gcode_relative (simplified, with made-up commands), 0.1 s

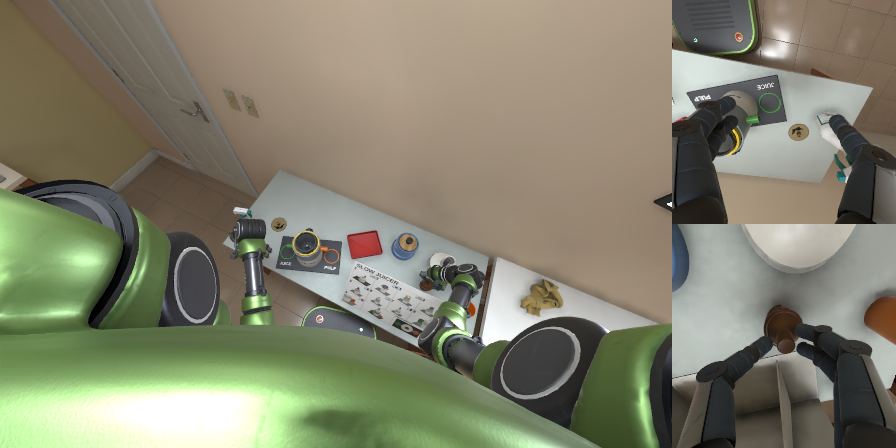R 393 -356 87, -3 -7 -100, -33 -94 8, 25, tips 0 -21 145, 12 21 147, -12 21 147. L 319 397 277, 0 0 -100, 15 99 0, 103, tips 0 60 146, 12 -60 147, -12 -60 147. Base. Camera 93 13 1116, 43 10 -90, 22 -97 0

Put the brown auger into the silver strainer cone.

T1 G91 G1 X0.0 Y0.0 Z0.0 A0.0 B0.0 C0.0 S17.8
T1 M100 (index) 0.0 -1.1 0.6
T1 M100 (middle) 0.0 -1.1 0.7
T2 G91 G1 X0.0 Y0.0 Z0.0 A0.0 B0.0 C0.0 S103.5
